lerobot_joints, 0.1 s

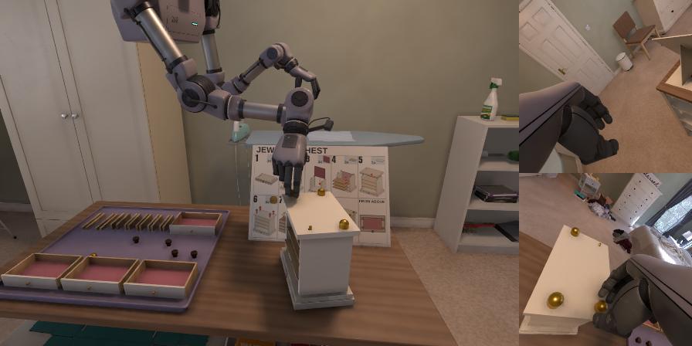R joints 22 -11 62 -46 -89 97, 517 -280 1032, -1 1 -100, 0 -100 -1, 23, tips 15 27 124, 22 66 126, 5 65 125, -12 42 58, -28 40 52. L joints -3 8 129 6 -83 0, 447 300 1191, 10 6 -99, -99 8 -10, 25, tips 15 -27 124, 22 -67 125, 5 -66 125, -13 -67 122, -32 -68 110. Torso joints 734. Base. Camera 646 -953 1329, -30 89 -35, 95 31 -2
{"right_j1.pos": 21.5, "right_j2.pos": -10.7, "right_j3.pos": 62.1, "right_j4.pos": -46.4, "right_j5.pos": -88.5, "right_j6.pos": 97.2, "right_grip.pos": 24, "right_thumb_x.pos": 14.6, "right_thumb_y.pos": 26.7, "right_thumb_z.pos": 124.1, "right_index_x.pos": 22.1, "right_index_y.pos": 65.7, "right_index_z.pos": 125.8, "right_middle_x.pos": 5.0, "right_middle_y.pos": 64.6, "right_middle_z.pos": 125.2, "right_ring_x.pos": -11.7, "right_ring_y.pos": 42.3, "right_ring_z.pos": 57.6, "right_little_x.pos": -27.6, "right_little_y.pos": 39.6, "right_little_z.pos": 51.9, "left_j1.pos": -2.9, "left_j2.pos": 8.3, "left_j3.pos": 129.1, "left_j4.pos": 5.6, "left_j5.pos": -83.2, "left_j6.pos": -0.5, "left_grip.pos": 26, "left_thumb_x.pos": 15.4, "left_thumb_y.pos": -26.9, "left_thumb_z.pos": 124.2, "left_index_x.pos": 22.2, "left_index_y.pos": -66.8, "left_index_z.pos": 125.2, "left_middle_x.pos": 5.0, "left_middle_y.pos": -66.4, "left_middle_z.pos": 125.2, "left_ring_x.pos": -12.5, "left_ring_y.pos": -66.6, "left_ring_z.pos": 121.9, "left_little_x.pos": -32.4, "left_little_y.pos": -67.7, "left_little_z.pos": 109.7, "t1.pos": 734.0, "forward.pos": 0.0, "left.pos": 0.0, "turn_left.pos": 0.0}

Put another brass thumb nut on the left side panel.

{"right_j1.pos": 12.2, "right_j2.pos": -9.9, "right_j3.pos": 75.8, "right_j4.pos": -43.7, "right_j5.pos": -72.9, "right_j6.pos": 69.2, "right_grip.pos": 27, "right_thumb_x.pos": 14.6, "right_thumb_y.pos": 26.9, "right_thumb_z.pos": 124.6, "right_index_x.pos": 22.7, "right_index_y.pos": 67.7, "right_index_z.pos": 125.8, "right_middle_x.pos": 5.0, "right_middle_y.pos": 68.1, "right_middle_z.pos": 125.2, "right_ring_x.pos": -11.7, "right_ring_y.pos": 41.4, "right_ring_z.pos": 62.6, "right_little_x.pos": -27.6, "right_little_y.pos": 38.6, "right_little_z.pos": 56.5, "left_j1.pos": -2.9, "left_j2.pos": 8.1, "left_j3.pos": 129.1, "left_j4.pos": 5.5, "left_j5.pos": -83.1, "left_j6.pos": -0.6, "left_grip.pos": 26, "left_thumb_x.pos": 15.3, "left_thumb_y.pos": -27.0, "left_thumb_z.pos": 124.2, "left_index_x.pos": 22.4, "left_index_y.pos": -67.1, "left_index_z.pos": 125.8, "left_middle_x.pos": 5.0, "left_middle_y.pos": -66.2, "left_middle_z.pos": 124.9, "left_ring_x.pos": -12.8, "left_ring_y.pos": -66.6, "left_ring_z.pos": 121.9, "left_little_x.pos": -32.4, "left_little_y.pos": -67.8, "left_little_z.pos": 109.7, "t1.pos": 734.1, "forward.pos": 0.2, "left.pos": 0.0, "turn_left.pos": 0.0}
